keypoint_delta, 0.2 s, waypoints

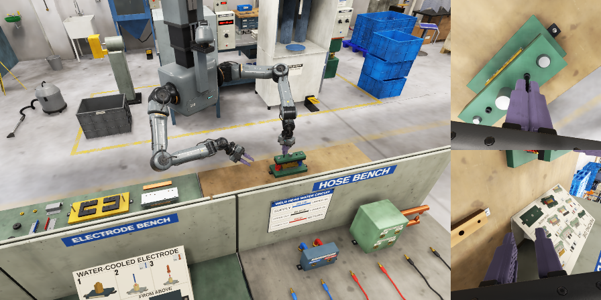R 118 1024 1172, 82 56 -14, 57 -76 31, 27. L 351 1060 1301, 2 100 0, -76 1 65, 4. Base. Camera 2072, -2 62 78, 100 3 0

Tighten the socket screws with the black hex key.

R500500500 L500492500501500494496500502 B500500500
